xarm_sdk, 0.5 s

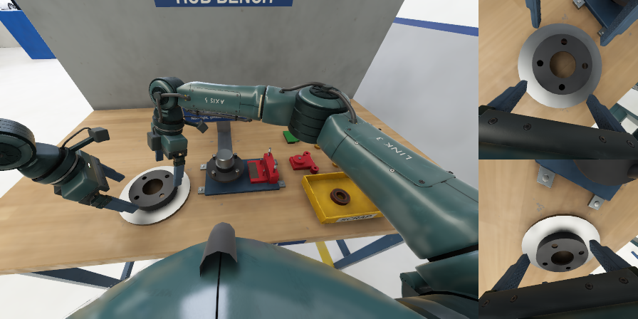R 424 169 67, -19 27 -94, -81 -59 -1, 110. L 356 262 66, 20 -28 -94, -81 -59 0, 110. Base. Head -5 46. Camera 109 -7 412, 69 -6 -72, -9 -100 0
right.set_servo_cartesian([423.5, 169.0, 67.1, -179.6, 19.4, -53.9])
right.set_gripper_position(850)
left.set_servo_cartesian([355.7, 262.0, 66.3, 179.7, -19.9, -53.9])
left.set_gripper_position(847)
base.move(0.0, 0.0, 0.0)
head.move(-5.1, 46.0)

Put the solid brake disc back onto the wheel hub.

right.set_servo_cartesian([420.0, 172.6, 48.1, -179.5, 19.4, -54.0])
left.set_servo_cartesian([359.4, 256.1, 48.3, 179.7, -19.9, -53.9])
base.move(0.0, -0.2, 0.0)
